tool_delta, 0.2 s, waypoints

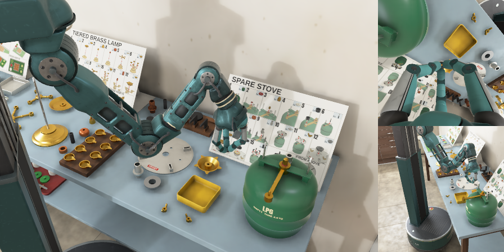R 119 721 842, 0 100 1, -91 0 41, 6, tips 0 -9 151, 11 6 152, -11 6 152. Base. Camera 928, 0 61 80, 100 0 0

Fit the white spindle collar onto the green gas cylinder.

R543455487501501508494t500512493i482490488m518490488 B500500500
